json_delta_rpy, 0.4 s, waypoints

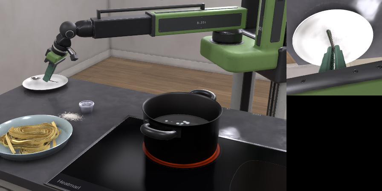R 904 -64 32, 40 -27 -88, 55 83 0, 6. Camera 982 1586 624, -28 -88 -39, -95 31 0

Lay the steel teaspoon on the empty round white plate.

{"arm": {"position": {"x": -0.1, "y": 0.2, "z": -12.7}, "rotation": {"roll": -0.4, "pitch": -0.5, "yaw": 0.0}, "grip": 0.00}}
